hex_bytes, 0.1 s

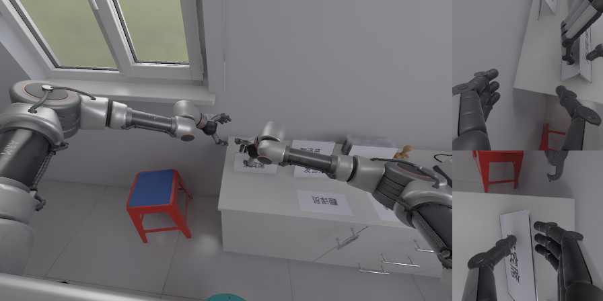R 90 567 529, -28 87 40, 9 -39 92, 30, tips 0 -28 145, 23 19 146, 0 19 146, -23 20 147. L -5 500 617, 62 68 39, 3 48 -88, 98, tips 0 59 145, 23 -57 147, 0 -57 147, -23 -57 147. Base. Camera 646, 0 71 70, 100 0 0

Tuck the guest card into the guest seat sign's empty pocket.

82382B79380080080086B8007DA8018008397FD8008347FD80082D7FD8698F97B680E780822383800800800800800800800800800800800800800800800
